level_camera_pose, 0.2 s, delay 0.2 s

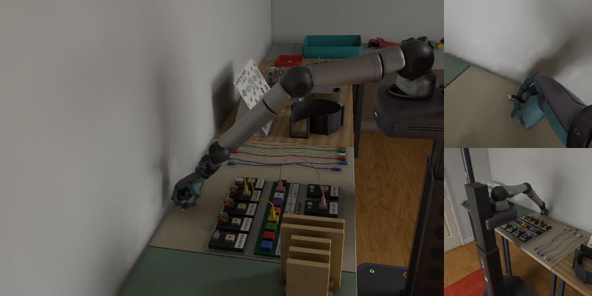R -184 855 1222, -10 94 -33, -96 0 28, 2, tips 17 34 106, 19 57 108, 6 44 65, -10 40 58, -21 40 53. Base. Camera 885, -3 46 89, 100 6 0
R454714556490594467404500528002t500500500i500500500m500500500r500500500l500500500 B500500500

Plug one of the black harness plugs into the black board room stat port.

R472693559498595468419517557000t500504498i500495498m500501499r500503498l500501499
